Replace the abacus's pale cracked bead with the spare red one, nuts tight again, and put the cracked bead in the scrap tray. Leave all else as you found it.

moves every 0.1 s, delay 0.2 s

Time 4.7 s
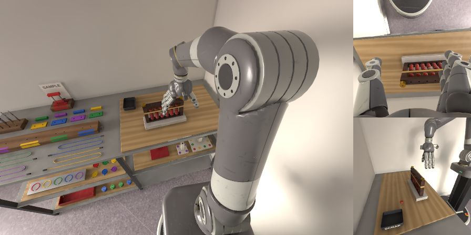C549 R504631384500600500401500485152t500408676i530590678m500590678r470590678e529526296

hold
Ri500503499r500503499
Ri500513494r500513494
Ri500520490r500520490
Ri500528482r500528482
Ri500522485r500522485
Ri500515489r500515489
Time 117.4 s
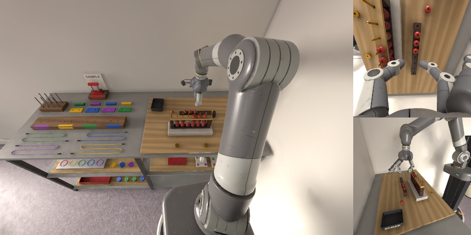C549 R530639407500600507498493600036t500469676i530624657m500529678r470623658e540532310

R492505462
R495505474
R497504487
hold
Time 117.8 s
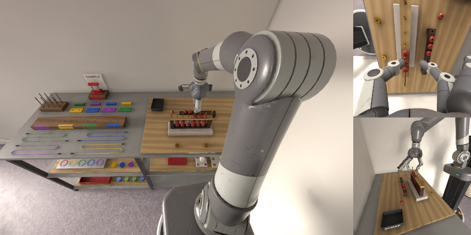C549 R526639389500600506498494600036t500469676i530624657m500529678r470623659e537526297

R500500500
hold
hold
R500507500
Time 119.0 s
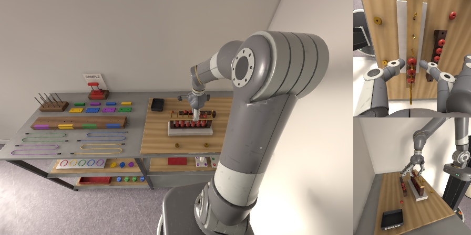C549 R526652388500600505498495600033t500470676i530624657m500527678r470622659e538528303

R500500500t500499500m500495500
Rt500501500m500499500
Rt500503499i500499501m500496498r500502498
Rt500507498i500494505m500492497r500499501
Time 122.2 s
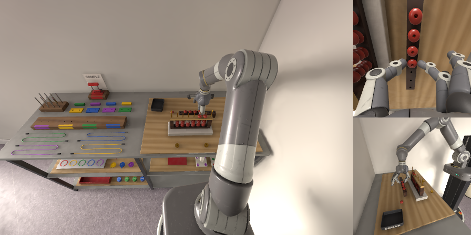C549 R541673417500600506498494600031t500472676i530598675m500527678r470599675e547548332

R500489500i500515489r500515489
R500477499t500499500i500513490r500511491
R499463495i500510492r500506495
R498451492i500506495r500504497
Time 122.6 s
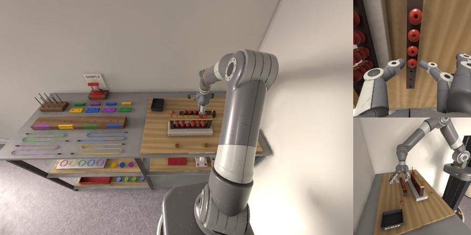C549 R541670417500600506498494600036t500470676i530616664m500529678r470619662e547546330

R497445488r500502498
R497446485r500501499
R495457478
R493470469
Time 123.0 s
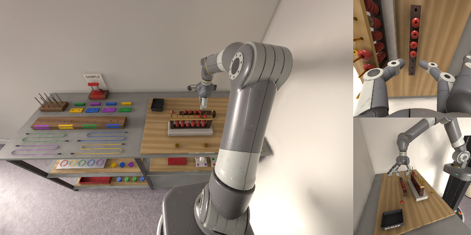C549 R540648413500600506498493600036t500469676i530624657m500529678r470624658e544536317

R491487460
R490500454
R492505461
R494505473
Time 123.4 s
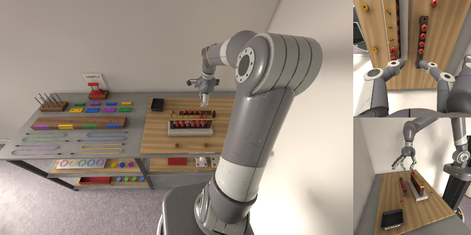C549 R537638398500600506498494600036t500469676i530624657m500529678r470625657e540528301

R497504487
hold
hold
hold
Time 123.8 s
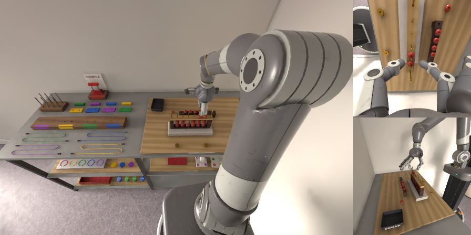C549 R534639388500600506498494600036t500469676i530624657m500529678r470625657e539526296

hold
R500507500
R500515500
R500521501
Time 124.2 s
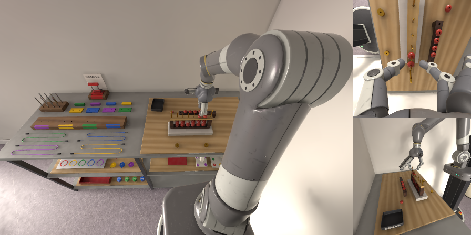C549 R534641388500600506498494600036t500469676i530624657m500529678r470625657e539526297

R500522500
R500520499e506504509
R500515500t500504500m500496500
R501508500t500507500m500494500
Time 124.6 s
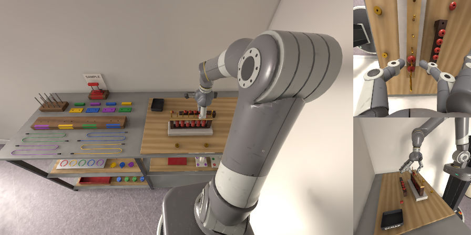C549 R534649388500600505499495600036t500469676i530624657m500529678r470625657e541528301

R500503500t500503500i500499501m500495499r500498502
Rt500502500i500501500m500498500r500500501
Rt500504500m500496500
hold
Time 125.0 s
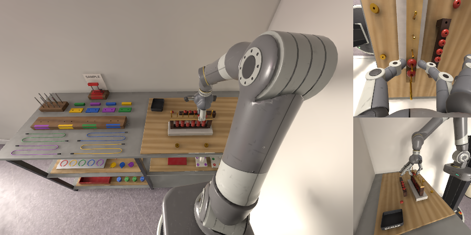C549 R534652388500600506498494600027t500473676i530624657m500524678r470624657e541529302

Rt500504500m500496500
Rt500501499
Rt500503498i500498501m500493497r500499501
R500498500t500506498i500494505m500489496r500494505
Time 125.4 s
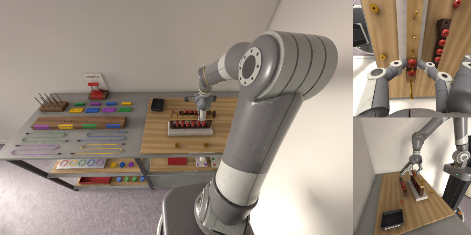C549 R534652388500600506498494600023t500475676i530624658m500523678r470623658e541529302

R500489500t500507498i500491508m500489496r500491508
R500478500i500492506r500491507
R500469500t500507498i500494504r500492506
R502467504i500495504r500493505
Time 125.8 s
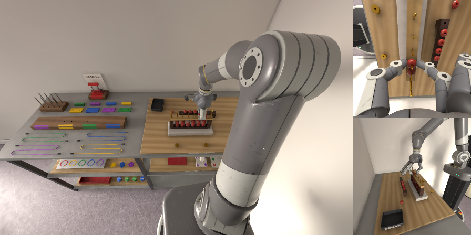C549 R534647388500600506498494600022t500476675i530614666m500521677r470616665e541527299

R510478520i500493504
R519495536
R523512545
R523522545i500495503r500501499
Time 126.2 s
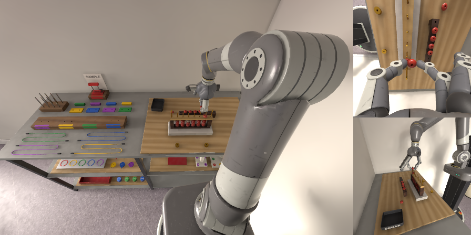C549 R539638397500600506498494600021t500476675i530606671m500521677r470607671e542529303

R519534537i500494503
R514545529
R510550521
R508549514i500496501
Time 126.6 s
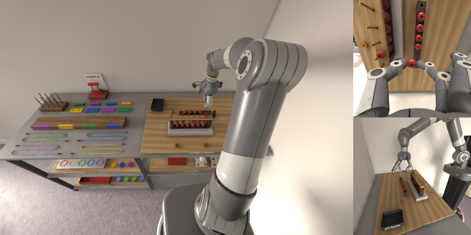C549 R547652413499600505499495600021t500476675i530600674m500521677r470603673e548539321

R504534508
R501519503i500497501
R500512500
R500512499
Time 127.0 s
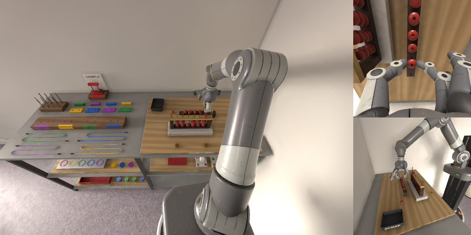C549 R549667417500600505499495600021t500476675i530595676m500521677r470603674e550547330

R500512500
R500510500t500505499m500492498r500504497
R500506500t500502499m500497499r500502499
Rt500499500m500501500r500501500
